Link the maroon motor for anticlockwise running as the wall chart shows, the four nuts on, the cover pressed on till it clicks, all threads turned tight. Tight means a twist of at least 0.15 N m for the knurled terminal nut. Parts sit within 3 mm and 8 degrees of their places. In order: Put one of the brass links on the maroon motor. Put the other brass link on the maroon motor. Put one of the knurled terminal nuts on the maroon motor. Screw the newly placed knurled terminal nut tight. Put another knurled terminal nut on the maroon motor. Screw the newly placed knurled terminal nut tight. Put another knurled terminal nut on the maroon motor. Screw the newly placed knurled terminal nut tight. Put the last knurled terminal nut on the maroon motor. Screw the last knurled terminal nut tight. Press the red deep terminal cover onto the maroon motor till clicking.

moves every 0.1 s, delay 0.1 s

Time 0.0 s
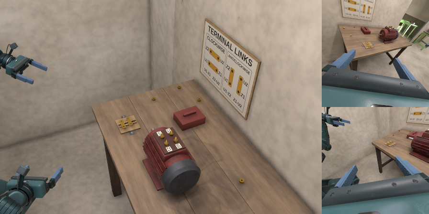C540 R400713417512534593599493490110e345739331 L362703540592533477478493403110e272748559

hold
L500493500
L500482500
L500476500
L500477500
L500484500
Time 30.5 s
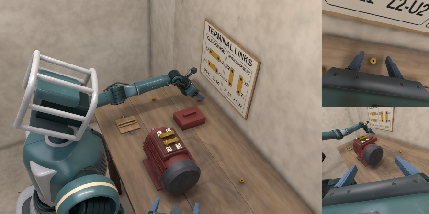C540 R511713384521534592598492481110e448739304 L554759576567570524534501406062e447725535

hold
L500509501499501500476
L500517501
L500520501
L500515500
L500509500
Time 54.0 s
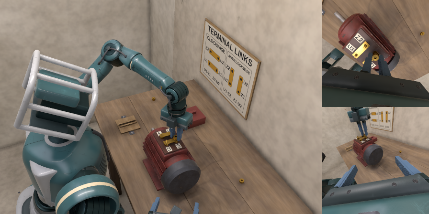C540 R511713384521534592598493481110e448739304 L512719458500600500568500427019e457656509

L500501500501561500500
L500501500501561500500e506513506
L500501500501562500500
L500501500501562500500
L500501500501561500500
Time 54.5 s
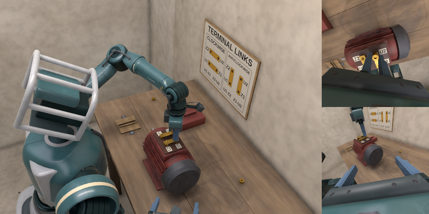C540 R511713384521534592598492481110e448739304 L512719458500600500464500407019e460664513

L499501500501561500500
L499501501501562500500
L499502501501562500500e504510503
L499502500501561500500
L499502500501561500500
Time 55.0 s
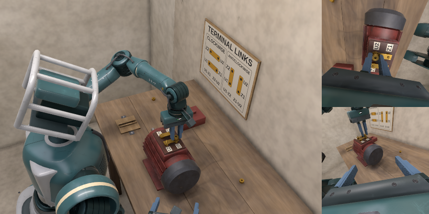C540 R511713384521534592598492481110e448739304 L512718458500600500400500491019e463670514

L499502500501562500500
L499502501500562500500
L499502501500562501500
L499502501501562501500
L499502500501561500500e502506500
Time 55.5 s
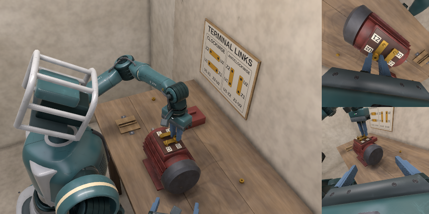C540 R511713384521534592598493481110e448739304 L512718458500600500448500586019e465677515

L499502500501561500500
L499502501501562500500
L499502501501562501500
L499502501501558500500
L499502500501537500500
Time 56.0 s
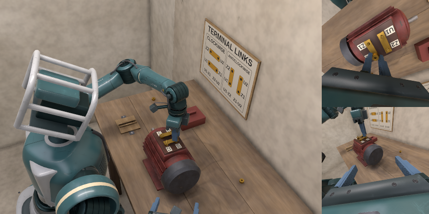C540 R511713384521534592598493481110e448739304 L512718458500600500561500579019e466681515

hold
L499502500501502501500
hold
hold
L500500500500500500500
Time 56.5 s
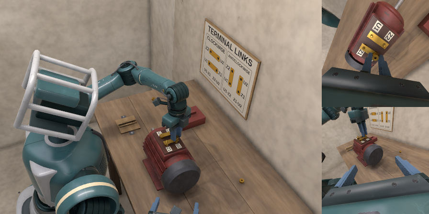C540 R511713384521534592598492481110e448739304 L512718458500600500571500570019e467681515

hold
hold
hold
L500500500500500500510
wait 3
L500500500500498500500
L500501500500480500500
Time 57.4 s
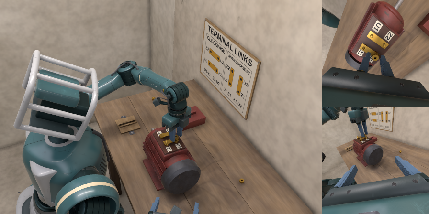C540 R511713384521534592598492481110e448739304 L512718458500600500571500570029e467681515

L499502500500456500500
L499502500500442500500
L499501500500439500500
L500500500499438500500
L500499500499438500500e496489500
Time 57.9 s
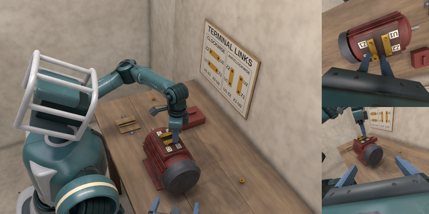C540 R511713384521534592598492481110e448739304 L512719458500600500482500598029e466679515

L500500501500438500500
L500500500500439501500
L500500500499439500500
L500499500499438500500e495487499
L500499500500438500500
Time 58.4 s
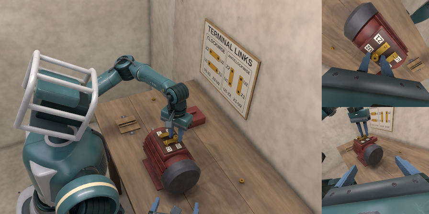C540 R511713384521534592598492481110e448739304 L512719458499600500404499528029e463673515

L501499500500438500500
L501500500499439500500
L500500500499439500500
L500500500500438500500e494486496
L500499500500438500500
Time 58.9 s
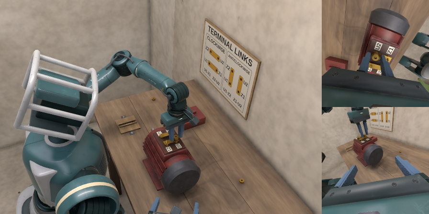C540 R511713384521534592598492481110e448739304 L512719458499600500433500426029e461667513

L500499500500439500500
L500500500499439500500
L500500500499438500500e494484493
L500499500500438500500
L500499499500439500500
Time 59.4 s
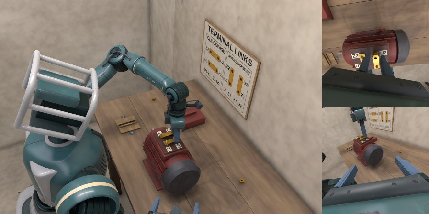C540 R511713384521534592598492481110e448739304 L512719458499600500527500404029e458659510

L500500500499439500500
L500500500499439500500
L500500500499440500484e493483488
L500499500500458500500
L500499500500482500500
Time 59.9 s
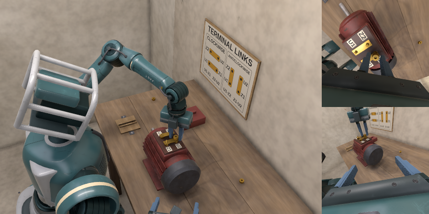C540 R511713384521534592598492481110e448739304 L512719458500600500598500478019e455651505

hold
L500499500500502500500
L500500500500521500492
L500500500501544500500
L500500500501557500500
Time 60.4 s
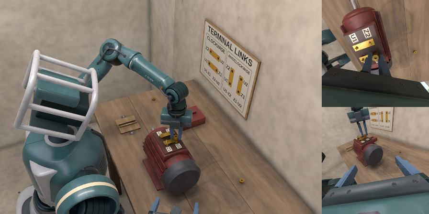C540 R511713384521534592598493481110e448739304 L512719458500600500594500466018e456654507

L500500500501560500500
L500500500500561500504
L500501500500562500500
L500501500500562500500
L500501500501562500500e505512505
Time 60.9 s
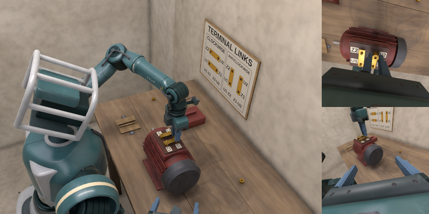C540 R511713384521534592598492481110e448739304 L512719458500600500501500400018e460662512

L500501500501561500500
L499501500501561500500
L499501501500562500500
L499501501500562500500
L499501500501561500500
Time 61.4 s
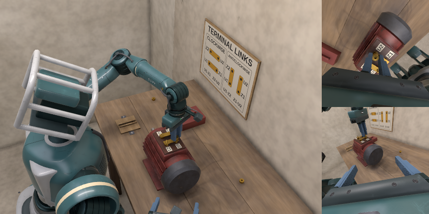C540 R511713384521534592598493481110e448739304 L512719458500600500416500445018e462669514

L499502500501561500500e504510501
L499502500501562500500
L499502501501562501500
L499502501501562501500
L499502500500562501500
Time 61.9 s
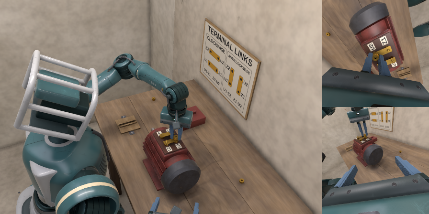C540 R511713384521534592598493481110e448739304 L512719458500600500420500560018e464675515

L499502500500562500500
L499502500501562500500e503507500
L499502501501561500500
L499502501501561501500
L499502501501562501500
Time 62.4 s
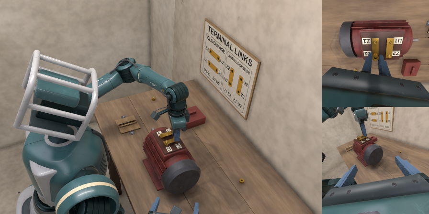C540 R511713384521534592598492481110e448739304 L512719458500600500519500598018e466680515

L499502500501561500511
L499502500501542500500
L499502500500518501500
hold
L500500500500498500500
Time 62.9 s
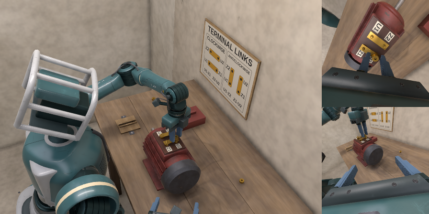C540 R511713384521534592598493481110e448739304 L512719458499600500571501570029e467683515

L500500500500480500500
L500500500500456500500
L500500500500442500500e496490501
L500499500500439500500
L500499500500438500500
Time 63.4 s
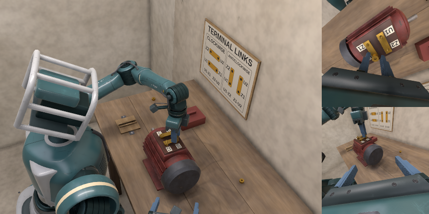C540 R511713384521534592598493481110e448739304 L512719458499600500516500599029e466679515

L500500500500438500500
L500500500500438500500
L500500500499439500500e496488499
L500499500499439500500
L500499500500438500500
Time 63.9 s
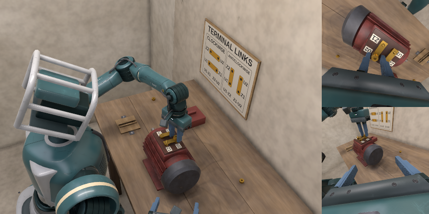C540 R511713384521534592598492481110e448739304 L512719458499600500418499558029e464674515

L500500500500438500500
L501500500500439500500
L500500501499439500500e495487498
L500499500499438500500
L500499500500438500500
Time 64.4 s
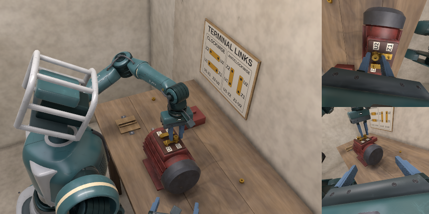C540 R511713384521534592598492481110e448739304 L512719458499600500418499442029e462668514

L500500500500439500500
L500500500500439500500
L500500500499438500500e494484494
L501499499499438500500
L500499499500439500500
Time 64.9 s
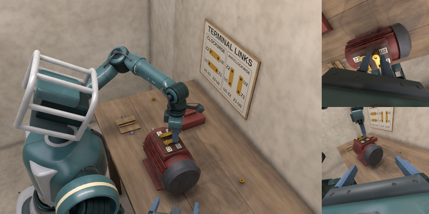C540 R511713384521534592598492481110e448739304 L512719458499600500505500400029e459661511

L500500500500439500500
L500500500500440500471
L500500500499458500500
L500499500500482500500
hold
